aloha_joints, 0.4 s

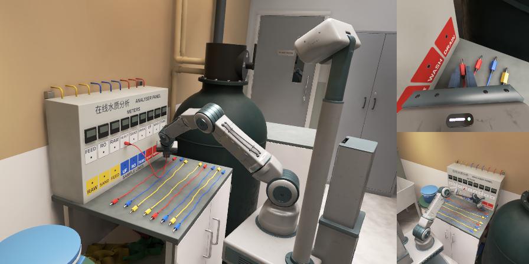R joints -18 51 -32 78 -11 28 58, 768 -117 39, 44 -47 -77, -73 -69 1, 14. Torso joints 445. Base. Camera -225 942 605, 57 -77 -28, -79 -61 7
[-0.306, 0.882, -0.552, 1.369, -0.197, 0.489, 1.004, 0.12, 0.445, 0.000, 0.000, 0.000]

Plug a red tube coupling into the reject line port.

[-0.261, 0.560, -0.453, 1.745, -0.291, 0.270, 0.742, 0.00, 0.445, 0.000, 0.000, 0.001]
